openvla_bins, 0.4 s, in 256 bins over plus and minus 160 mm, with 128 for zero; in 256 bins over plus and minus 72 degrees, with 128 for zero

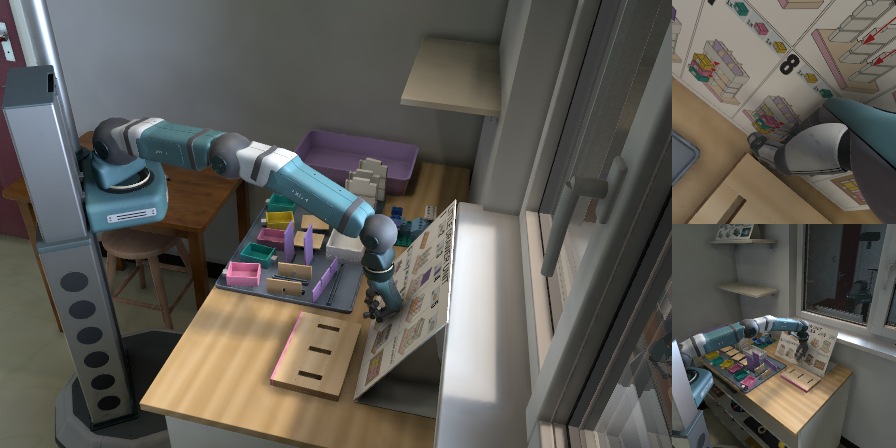R 67 206 1254, -54 63 56, 80 58 13, 0, tips 53 50 115, 20 48 121, 5 40 64. Base. Camera 948, 5 -82 -56

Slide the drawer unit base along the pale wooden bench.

104 126 132 125 131 123 0 128 128 128 128 128 128 128 128 128 128 128 128
